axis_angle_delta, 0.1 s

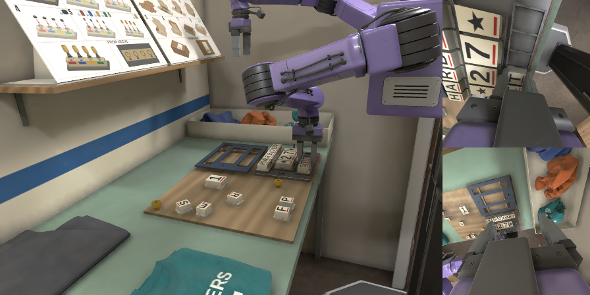R 596 -215 399, 0 0 -100, 0 -100 0, 94. L 302 -57 46, 0 0 -100, -100 -5 0, 33. Base. Camera 118 952 452, 43 -84 -33, -90 -44 -5

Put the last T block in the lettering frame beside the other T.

right position: 0.0 0.0 0.0
left position: 0.0 0.0 -0.1; rotation: -0.90 -0.44 -0.04 0.1; gripper: 4.8
base: 0.0 0.0 0.0
